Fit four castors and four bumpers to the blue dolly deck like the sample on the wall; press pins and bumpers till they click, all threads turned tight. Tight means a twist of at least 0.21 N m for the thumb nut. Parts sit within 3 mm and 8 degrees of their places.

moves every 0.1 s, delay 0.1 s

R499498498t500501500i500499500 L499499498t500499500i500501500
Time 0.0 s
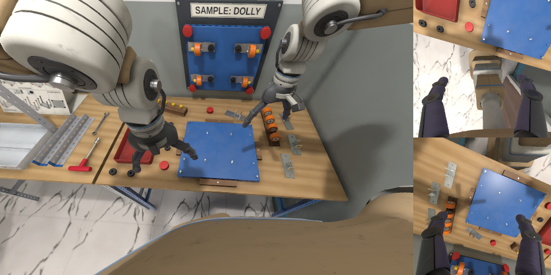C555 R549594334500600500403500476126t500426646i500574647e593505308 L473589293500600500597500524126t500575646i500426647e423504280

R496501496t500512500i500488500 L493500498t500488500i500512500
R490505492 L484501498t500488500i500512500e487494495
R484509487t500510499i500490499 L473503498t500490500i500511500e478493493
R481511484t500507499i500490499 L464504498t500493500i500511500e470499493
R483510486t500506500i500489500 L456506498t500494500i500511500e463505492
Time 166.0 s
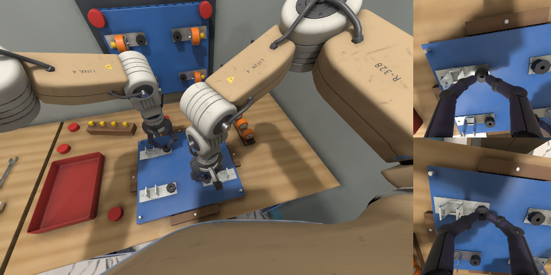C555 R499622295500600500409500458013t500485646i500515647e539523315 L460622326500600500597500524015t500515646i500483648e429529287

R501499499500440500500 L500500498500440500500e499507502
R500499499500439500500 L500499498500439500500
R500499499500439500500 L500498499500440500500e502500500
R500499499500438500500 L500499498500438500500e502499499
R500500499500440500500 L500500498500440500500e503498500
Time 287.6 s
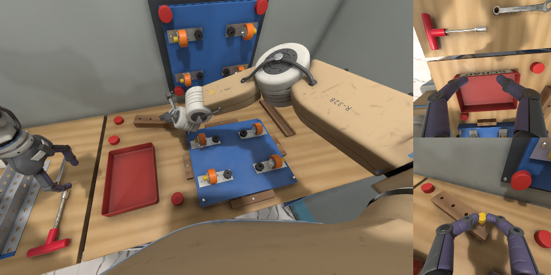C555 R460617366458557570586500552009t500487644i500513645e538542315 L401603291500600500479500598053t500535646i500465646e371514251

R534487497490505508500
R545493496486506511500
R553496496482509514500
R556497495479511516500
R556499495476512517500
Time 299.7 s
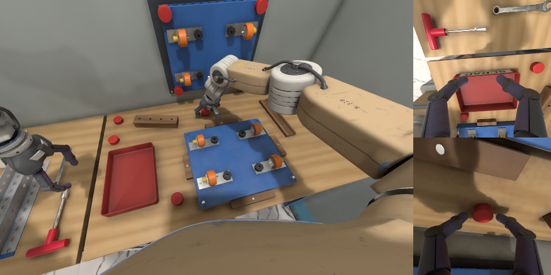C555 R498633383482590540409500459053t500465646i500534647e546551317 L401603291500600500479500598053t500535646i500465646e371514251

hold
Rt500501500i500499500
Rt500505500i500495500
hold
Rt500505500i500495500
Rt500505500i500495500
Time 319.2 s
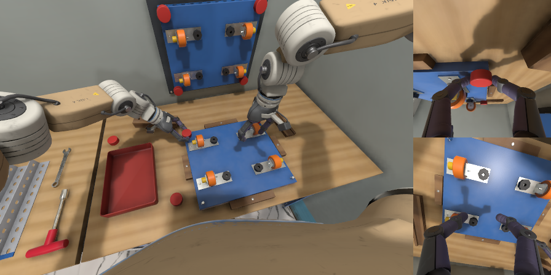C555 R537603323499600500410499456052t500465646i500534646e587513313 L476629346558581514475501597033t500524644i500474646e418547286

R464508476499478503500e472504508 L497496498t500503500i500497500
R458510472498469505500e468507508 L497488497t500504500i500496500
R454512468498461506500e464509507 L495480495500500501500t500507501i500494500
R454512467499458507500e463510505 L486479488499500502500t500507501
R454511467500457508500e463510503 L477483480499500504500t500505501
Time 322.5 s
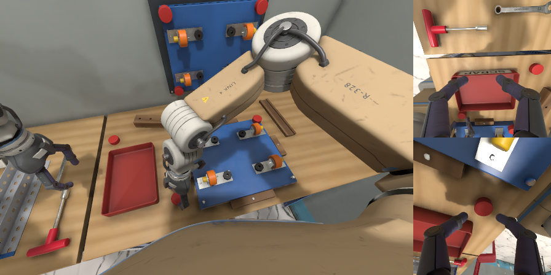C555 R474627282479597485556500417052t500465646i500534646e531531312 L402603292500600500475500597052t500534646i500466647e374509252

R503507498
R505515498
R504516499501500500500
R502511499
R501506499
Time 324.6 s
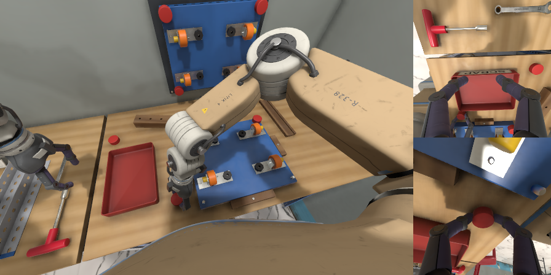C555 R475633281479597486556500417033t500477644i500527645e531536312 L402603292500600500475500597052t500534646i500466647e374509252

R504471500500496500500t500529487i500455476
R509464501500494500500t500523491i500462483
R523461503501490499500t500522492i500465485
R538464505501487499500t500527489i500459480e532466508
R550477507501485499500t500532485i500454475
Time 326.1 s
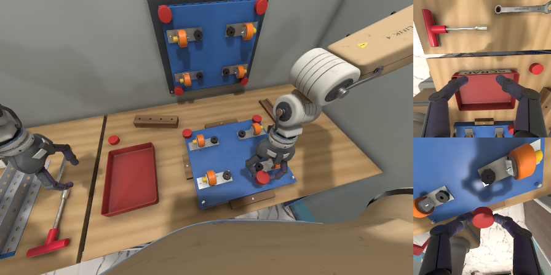C555 R545612293495597477599501484032t500477645i500526645e592515313 L401603292500600500475500597052t500534646i500466647e373509251

R558501509499486499500e546511475
R554505509499488499500e537510476
R547510507499491499500
R533516505500494499500
R520520503
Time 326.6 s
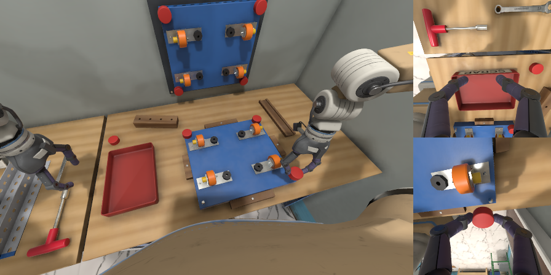C555 R572616297500597474600502506032t500477645i500526645e616522300 L401603292500600500475500597052t500534646i500466647e373510252

R511519502500499498500
R504514500 L500499499
R500507499t500539478i500444461
R500501499t500534482i500449468 L500499499
Rt500529487i500455476
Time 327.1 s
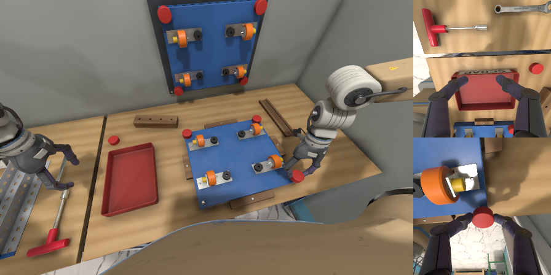C555 R576624298502597474600500508033t500477645i500526645e617527300 L401603292500600500475500597052t500534646i500466647e373510252

Rt500524491i500462483
Rt500519493i500468487
Rt500520493
hold
hold
hold
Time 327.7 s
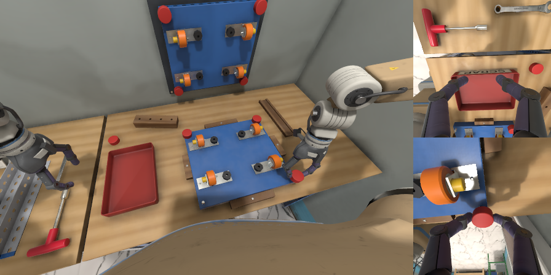C555 R577624298502597474600500507034t500476645i500526646e617527300 L401603292500600500475500597052t500534646i500466647e373510252

hold
R498498499
hold
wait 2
R499501499501500499500
R497502500501500498500
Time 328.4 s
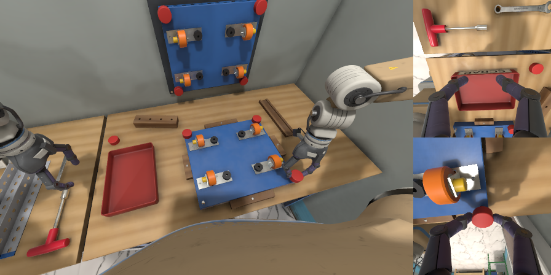C555 R576623298502597474600500507034t500476645i500526646e617527300 L401603292500600500475500597052t500534646i500466647e373510252

R497502500e494504506
R499503500e499508502
R501503499e501508500
R501503498e499505501
R500503499501500500500e500504501
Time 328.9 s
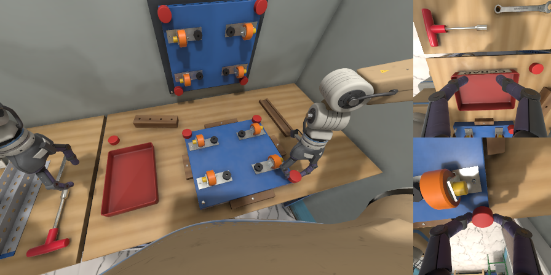C555 R575625298503597475600498507034t500476645i500526646e616529302 L401603292500600500475500597052t500534646i500466647e373510252

R500503499
hold
hold
hold
R500503499
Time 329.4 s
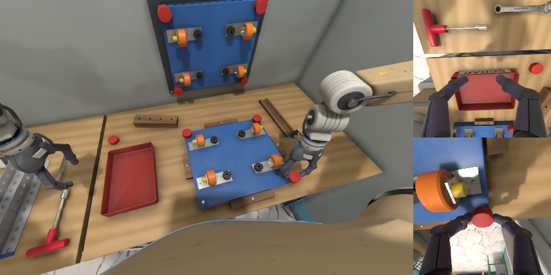C555 R575626298504597476600498507034t500476645i500526646e616530302 L401602292500600500475500597052t500534646i500466647e373509252

R500506499
R500508498
R500509498t500523491i500465485
R500511498t500527488i500459480
R501513498t500531485i500454476
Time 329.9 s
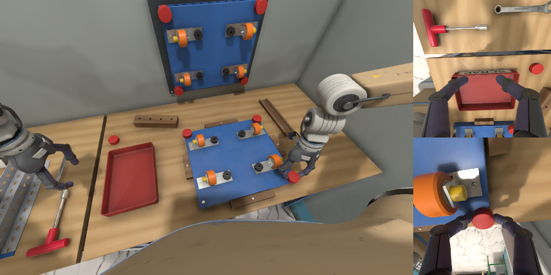C555 R575629299503597476600498508033t500477644i500527645e616531303 L401602292500600500475500597052t500534646i500466647e374509252

R502513498t500534483i500449471
Rt500536480i500444464
Rt500538477i500440458
hold
hold
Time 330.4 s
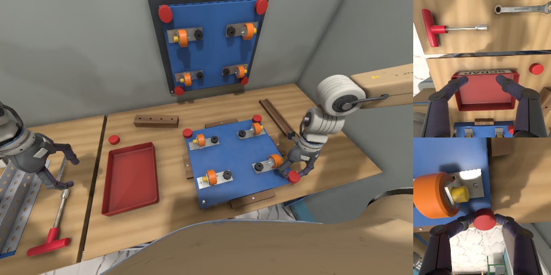C555 R575629299503597476600499508032t500480642i500529645e616532303 L402603292500600500475500597052t500534646i500466647e374509253

R503507497i500440459
R503503497
R503498497
R503494497
R502495497
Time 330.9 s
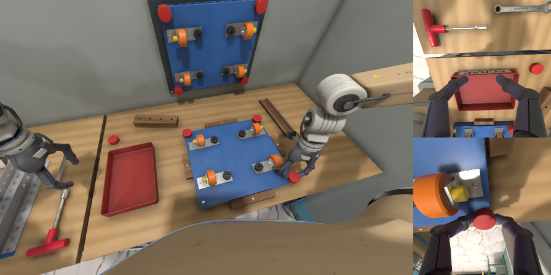C555 R575628298503597476600499508032t500480643i500528645e616531302 L402602292500600500475500597052t500534646i500466647e374509252

R502496497
hold
hold
R502498496t500531484i500451473
Rt500511496i500481495
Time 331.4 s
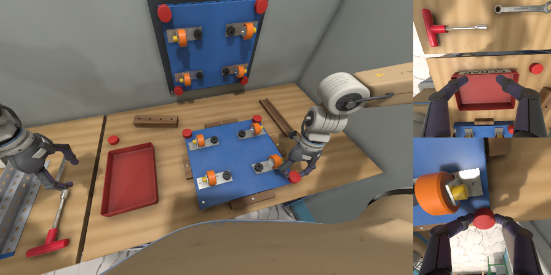C555 R575627298503597476600499507032t500479643i500528645e616531302 L401602292500600500475500597052t500534646i500466647e373509251

R502499496t500499500i500501500
R502499496t500498500i500503500
R502497496t500499500
R501495497
R500491499
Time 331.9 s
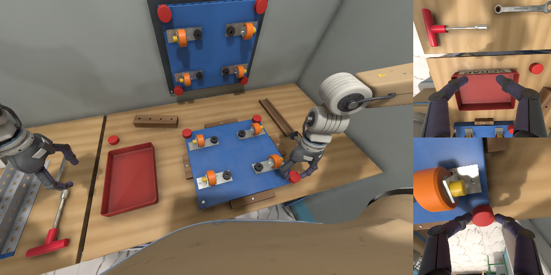C555 R576627297503597476600498507040t500474644i500531646e616531301 L401602292500600500475500597052t500534646i500466647e373509251

R500487500t500501499
R500486500
R500489499t500499500i500499500
Rt500496502
Rt500494502i500500501
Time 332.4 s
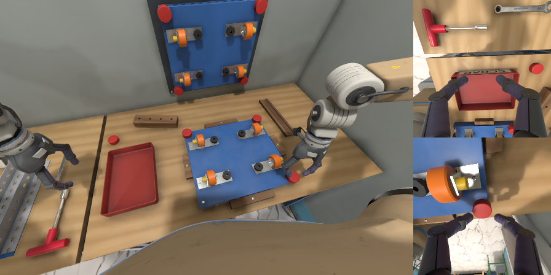C555 R576622297503597476600498507039t500475643i500531646e617528300 L401602292500600500475500597052t500534646i500466647e373509252

R500499499t500495502
hold
Rt500505501i500494500
Rt500511500i500488500
Rt500512500i500488500
Rt500504499i500494499
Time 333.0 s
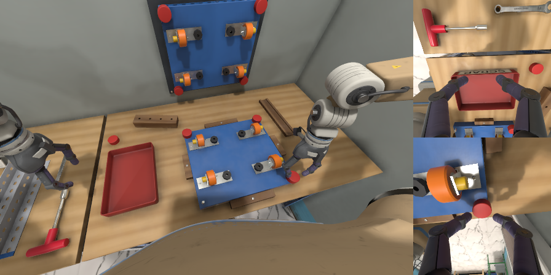C555 R576622297504597476600498507035t500475646i500526647e617528300 L401602292500600500475500597052t500534646i500466647e373509252

Rt500518493i500473489
Rt500507498i500489497
Rt500520491i500472485
Rt500499501i500500501
Rt500492504i500512506
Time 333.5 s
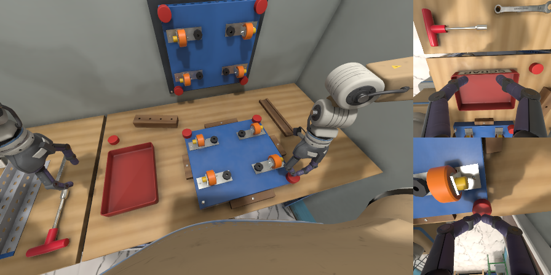C555 R576622297504597476600498507000t500492642i500504641e617528300 L401602292500600500475500597052t500534646i500466647e373509252

hold
hold
R500501499
R500504499
R500506499
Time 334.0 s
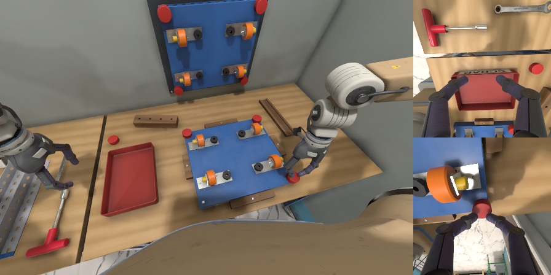C555 R576622297504597476600498507015t500484646i500515647e617529300 L401602292500600500475500597052t500534646i500466647e373509252

R500506499
R500508499
R501511499
R501513499t500498502i500501501
R502515499t500502500i500494498
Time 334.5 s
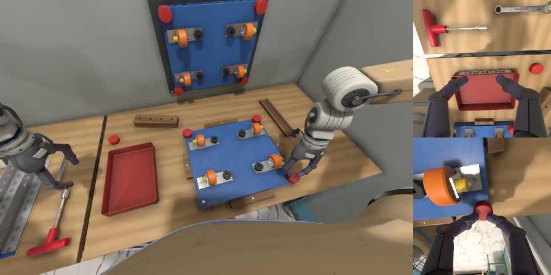C555 R576624298504597476600498508013t500486644i500516645e617530301 L401603292500600500475500597052t500534646i500466647e374509252

R502516499t500510497i500480493
Rt500519491i500466483
Rt500528483i500456469
Rt500524486i500467475
R509510500t500489508i500513507
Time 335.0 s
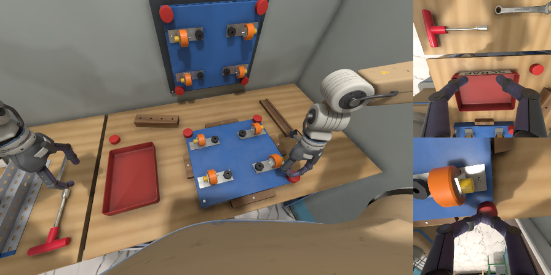C555 R575625298502597475600500508000t500493639i500503640e618531302 L402603293500600500475500597052t500534646i500466647e375509253

R509503500t500487509
R508496500t500485509
R505493499t500487507i500511503
R501491498t500490505i500506501
R499492498t500497501i500502500
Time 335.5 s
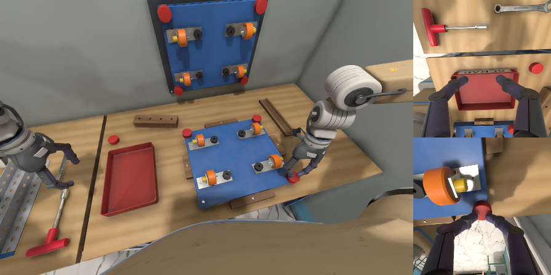C555 R576623298503597476600499507017t500481648i500515647e618529300 L402602292500600500475500597052t500534646i500466647e373509252

Rt500505498
Rt500506497i500499500
Rt500505498
hold
Rt500501499
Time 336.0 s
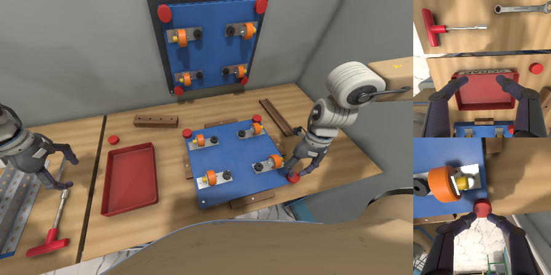C555 R576621298503597476600498507017t500482647i500516647e618529300 L401602292500600500475500597052t500534646i500466647e373509252

Rt500489499i500511500
Rt500483500i500517500
Rt500486500
hold
hold
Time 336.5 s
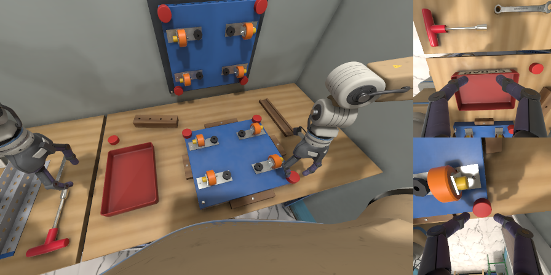C555 R576621297504597476600498507047t500468646i500531647e618529300 L401602292500600500475500597052t500534646i500466647e373509252

hold
R500502499
R499508499499500499500
R499512499
R500513499
R500509498
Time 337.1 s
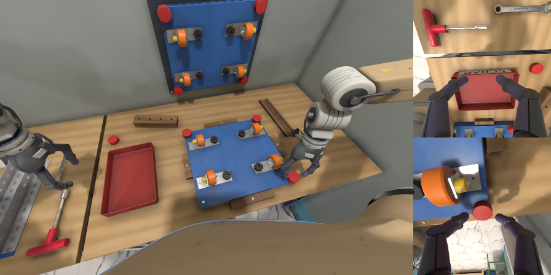C555 R576625298504597474600497507050t500467646i500533647e616530302 L401602292500600500475500597052t500534646i500466647e373509252

R500504498
R500500499
hold
hold
Rt500505500i500495500
hold
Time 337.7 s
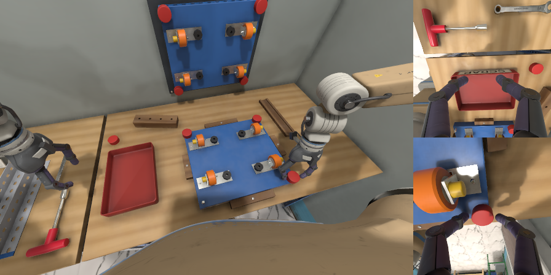C555 R576627297504597475600497507049t500467646i500533647e616532302 L401602292500600500475500597052t500534646i500466647e373509252

Rt500505500i500495500
Rt500506500i500495500
Rt500506500i500495500
Rt500508498i500488497
Rt500525489i500463483
Rt500540477i500445463
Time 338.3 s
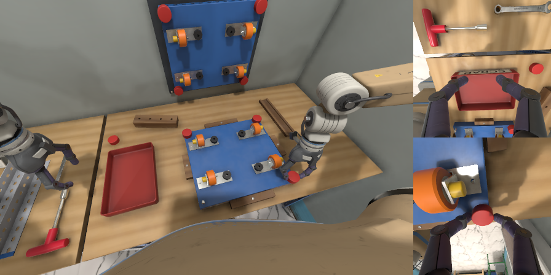C555 R576627297504597475600497507037t500474647i500528647e616532302 L401602292500600500475500597052t500534646i500466647e373509252

Rt500543473i500442456
Rt500543473i500441455
hold
Rt500542474
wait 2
R501498499
R500497499
R500494499
R501493499
hold
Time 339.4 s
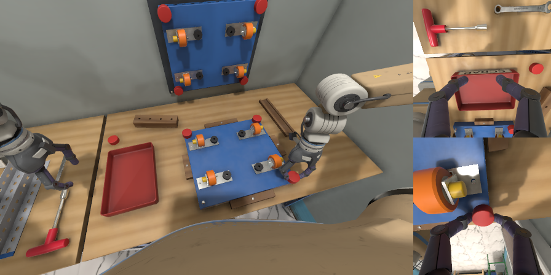C555 R575628297504597475600497507033t500477645i500526646e615532302 L401602292500600500475500597052t500534646i500466647e373509251

R500493499
hold
hold
R500496499t500524490i500464484 L498503508502498498500
R500498499t500501500i500499500 L497507519503497497500
Rt500498500i500502500 L496512529504495494500e500518512
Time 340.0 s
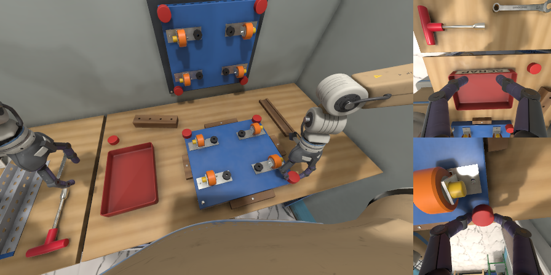C555 R575628297504597475600497507034t500476645i500526646e615532302 L401603294502600501474499596052t500534646i500466647e373510252

R500496500t500496500i500503500 L495515536505492491500e498523511
R500487500t500492500i500507500 L494516540507490489500
R497476501502500500500t500491500i500508500 L494516541508489488500
R488469507504500501500t500494500i500505500 L494516541507489487500
R478467515505500501500i500501500 L495515539507490488500
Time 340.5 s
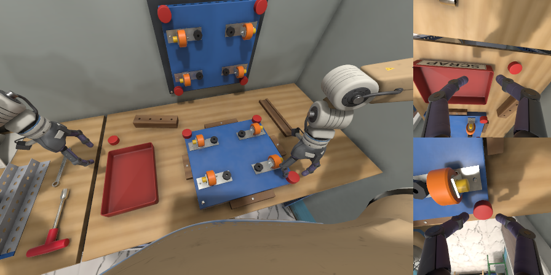C555 R575622298504597477600498507052t500466646i500535647e616530301 L399612315519598512458497591052t500534646i500466647e372521257

R466469525508500501500 L495514538506491489500
R457475531510500502500e466476520 L495513533505492490500
R454479533511500502500 L496512530504494492500
R456482531510500502500e460478517 L497512527503495494500
R461486527508500502500e463481513 L498512523503497496500
